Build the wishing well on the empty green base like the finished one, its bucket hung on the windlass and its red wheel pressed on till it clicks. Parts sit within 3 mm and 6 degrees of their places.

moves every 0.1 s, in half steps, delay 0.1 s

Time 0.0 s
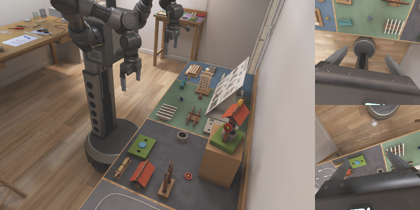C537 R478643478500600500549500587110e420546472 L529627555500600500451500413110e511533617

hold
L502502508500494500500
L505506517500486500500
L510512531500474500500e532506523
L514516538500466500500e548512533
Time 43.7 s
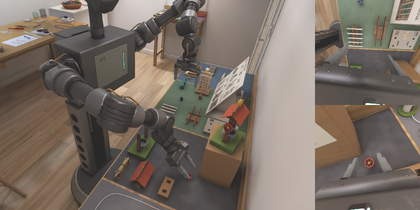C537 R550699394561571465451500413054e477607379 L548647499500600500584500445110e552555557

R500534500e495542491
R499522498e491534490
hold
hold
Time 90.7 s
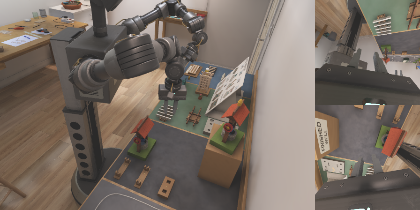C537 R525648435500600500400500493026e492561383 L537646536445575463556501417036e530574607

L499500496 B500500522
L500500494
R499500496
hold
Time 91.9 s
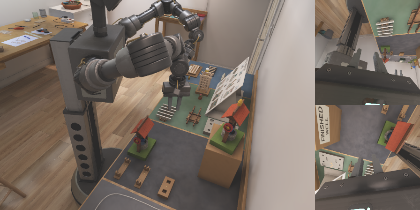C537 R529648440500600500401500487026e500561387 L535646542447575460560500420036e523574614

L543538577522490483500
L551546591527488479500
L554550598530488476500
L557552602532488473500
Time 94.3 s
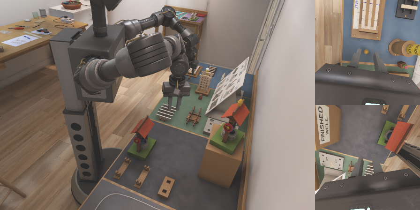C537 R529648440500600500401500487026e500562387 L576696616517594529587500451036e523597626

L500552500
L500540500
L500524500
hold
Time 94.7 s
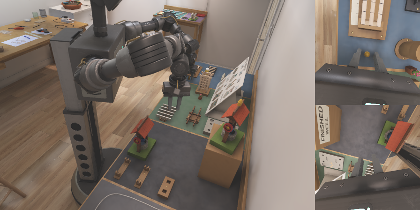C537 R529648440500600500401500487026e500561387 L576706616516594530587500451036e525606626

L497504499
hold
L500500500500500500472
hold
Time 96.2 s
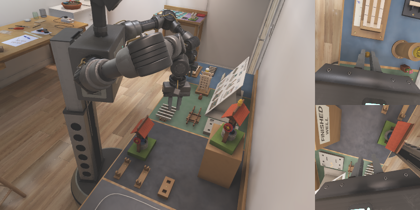C537 R529648440500600500401500487026e500561387 L575697615514595529591499458015e524601626

L470408436499460503500e514418450
L464424419499460503500e516410432
L459438408499462503500e516418424
L454454399501464502500e516430417
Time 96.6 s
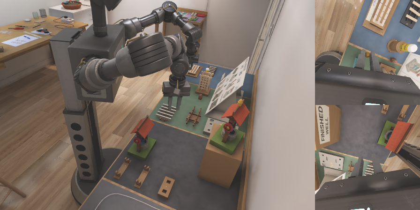C537 R529648440500600500401500487026e500562387 L569678601505595530599499486015e526582614

L451462398501466502500e517450421
L450466394501466502500e514454418
L452468393501466502500e510458419
L452468393501466502500e508462418
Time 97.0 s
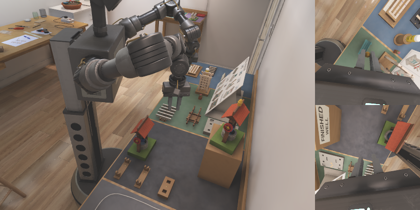C537 R529648440500600500401500487026e500561387 L560670583499595531600499507015e528574602

L451468392501466502500e503460415
L452466393501466502500e500464420
L453466395501466502500e498472425
L452468393500466500500e491470423
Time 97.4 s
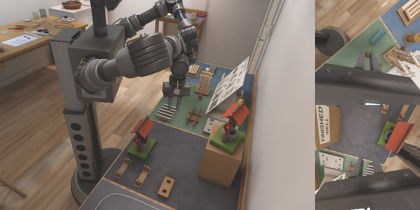C537 R529648440500600500401500487026e500561387 L551664562491595531595500530015e529566586

L453468395500468500500e489472424
L452466393501468502500e491480430
L452466393499466503500e495492437
L452468393501466502500e487486433
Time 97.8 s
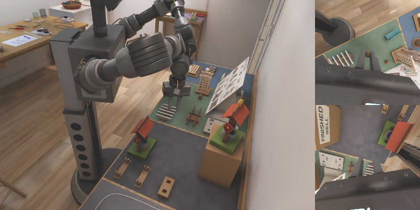C537 R529648440500600500401500487026e500561387 L541657541484595528586500551015e527561571

L455468395500466500500e482482430
L452468393500466500500e483486432
L453468395500468500500
L460472412501472502500
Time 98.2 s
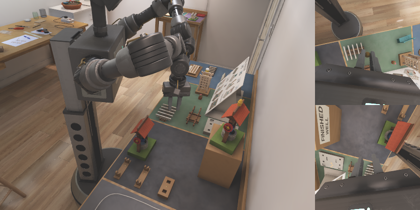C537 R529648440500600500401500487026e500561387 L532651520477594524572500570015e524558557

L470478430501478502500
L484488461499486503500
L493496485
hold
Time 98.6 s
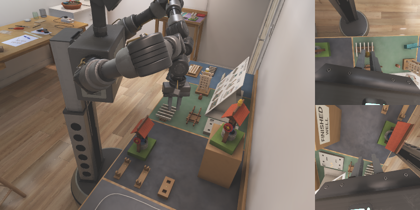C537 R529648440500600500401500487026e500561387 L526646505473594521560500580015e523559548

hold
hold
B500500497
B500500490
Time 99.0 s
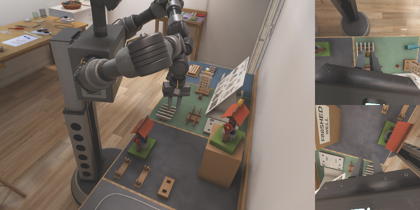C537 R529648440500600500401500487026e500561387 L525646505472594520560500580015e523559548

B500500478
L499500498 B500500466
R497500497 B500500454
B500500445
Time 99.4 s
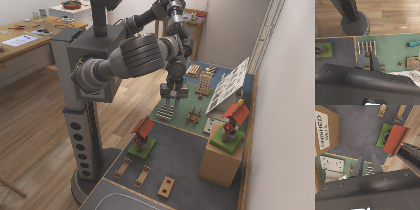C537 R524648433500600500400500494026e490561381 L525646498474594522565501576015e526559540

B500500436
B500500429
B500500424
R497498499 L497500499499502498500 B500500420
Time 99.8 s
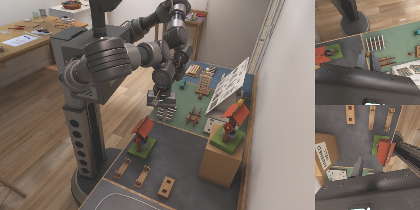C537 R511648418500600500401500510026e471561374 L523646482478594526577500564015e530559525

B500500419
B500500418
B500500419
B500500422
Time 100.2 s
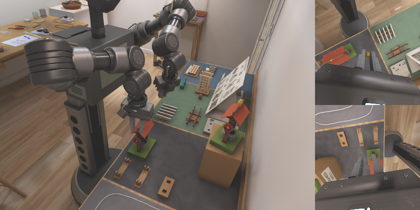C537 R485648399500600500407500536026e431561366 L513646458486594531591500541015e531559494

R501500502 B500500428
B500500435
B500500443
L503500501 B500500452
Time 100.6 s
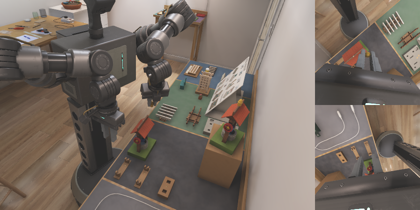C537 R464648391500600500415500552026e409562367 L503646443492594533597500524015e528559479

R503500503 B500500463
L503500503500498500500 B500500474
B500500485
R504498501 L503500503
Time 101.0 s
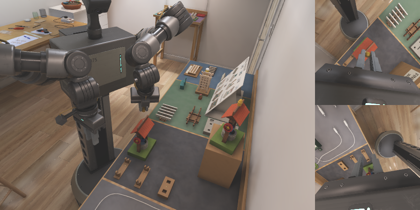C537 R451648387500600500421500562026e394562370 L495646435496594533599500513015e524559467

hold
hold
hold
hold
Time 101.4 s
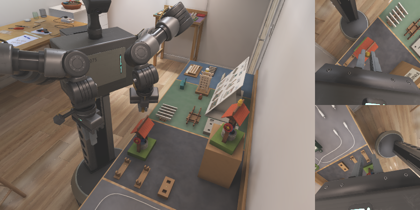C537 R450648387500600500422500562026e393561371 L495646434496594533599500513015e524559467

L500514500
L500530500
L500540500
L499538498
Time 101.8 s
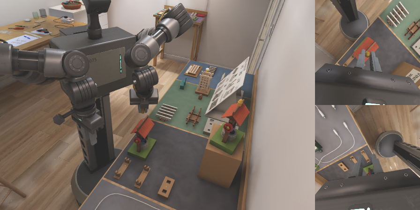C537 R450648387500600500422500562026e393561371 L495650434496594534599500513015e525562465

L500524500
hold
hold
L500498500
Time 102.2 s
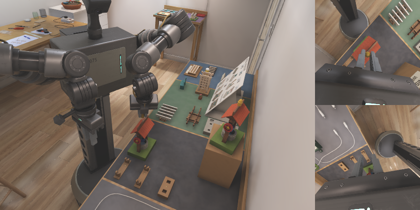C537 R450648387500600500422500562026e393561371 L495654434496594534599500513015e526564464

hold
L502506499
L503520501499502503500
L503526503
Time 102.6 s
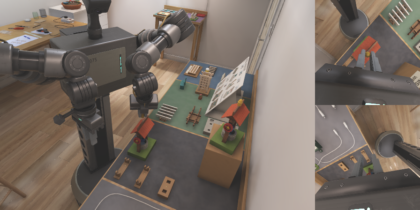C537 R450648387500600500422500562026e393561371 L495654434496594533599500513015e526564464

L503524503
L501518502
L500516500
L498512501
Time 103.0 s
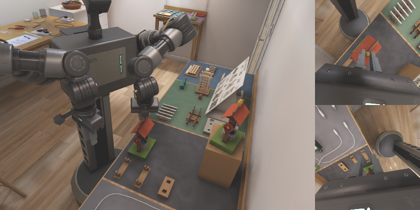C537 R451648387500600500422500562026e393561371 L495659435495594533599501512015e528567463

L500506500
L500502500
hold
hold
L500502500500500500521
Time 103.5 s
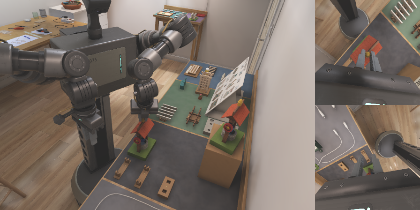C537 R450648387500600500422500562026e393561371 L495660435495594533599501512015e529568462

hold
hold
hold
hold
L500498500
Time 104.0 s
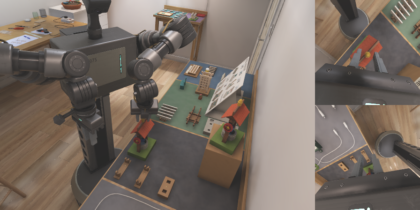C537 R450648387500600500422500562026e393561371 L495661435495594533599501512036e529569462

L500492500
L500484500499498498500
L501466502499498498540
L504446505501500497540
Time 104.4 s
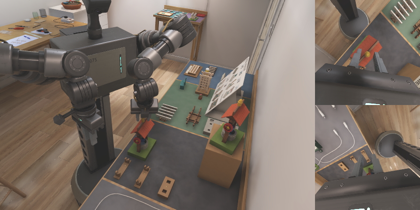C537 R450648387500600500422500562026e393561371 L495659434495594533599501512036e528568463

L519434519500500500540
L542438539500500500540
L563446556500500500528e542452568
L573450561e533442578
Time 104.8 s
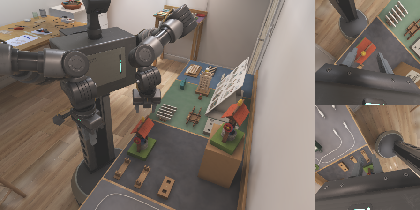C537 R450648387500600500422500562026e393561371 L499648438496594533599500513066e530560469

L568456558e526446576
L553464548e521462560
L533476532e514480538
hold
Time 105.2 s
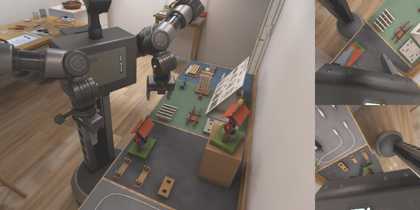C537 R450648387500600500422500562026e393561371 L513639450496594533599500513079e537549486

hold
hold
L500500500
hold
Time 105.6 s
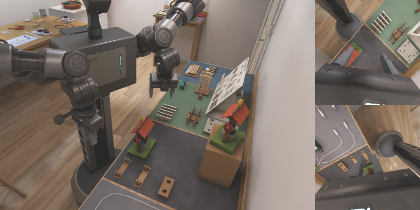C537 R450648387500600500422500562026e393561371 L514638451496594533599500513079e537549486

hold
hold
hold
hold
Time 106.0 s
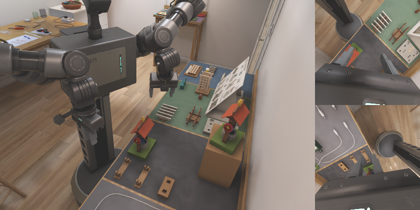C537 R450648387500600500422500562026e393561371 L514638451496594533599500513079e537549486

hold
hold
hold
hold
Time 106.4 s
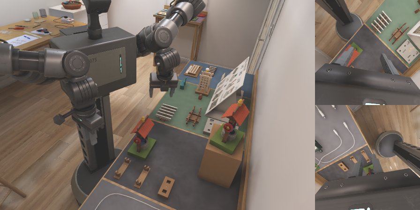C537 R450648387500600500422500562026e393561371 L514638451496594533599500513079e537549486

hold
hold
hold
hold
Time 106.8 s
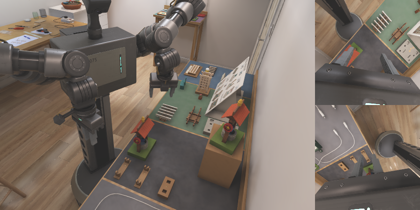C537 R450648387500600500422500562026e393561371 L514638451496594533599500513079e537549486

done
